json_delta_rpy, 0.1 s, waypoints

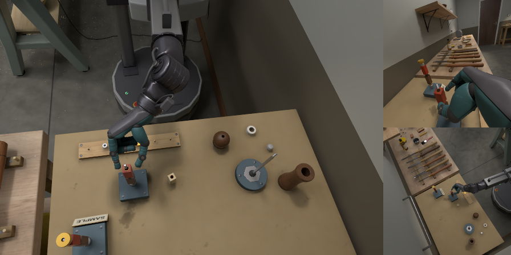R 845 -203 1050, 74 -7 -67, -10 -100 0, 13, tips 15 25 121, 15 72 123, 6 35 83, -8 30 74, -18 31 66. Base. Camera 1041 -157 1616, -41 20 -89, 22 97 11

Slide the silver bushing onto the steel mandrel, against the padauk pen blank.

{"arm": {"position": {"x": -31.5, "y": -3.0, "z": 0.0}, "rotation": {"roll": 0.0, "pitch": 0.0, "yaw": 5.4}, "grip": 0.15, "thumb": {"thumb_x": 0.3, "thumb_y": -0.8, "thumb_z": -0.1}, "index": {"index_x": 0.3, "index_y": -0.9, "index_z": 0.0}, "middle": {"middle_x": 0.1, "middle_y": 1.0, "middle_z": 2.9}, "ring": {"ring_x": 0.0, "ring_y": 1.1, "ring_z": 3.1}, "little": {"little_x": 0.2, "little_y": 1.1, "little_z": 3.5}}, "base": {"forward": -0.6, "left": -0.1, "turn_left": 0.0}}
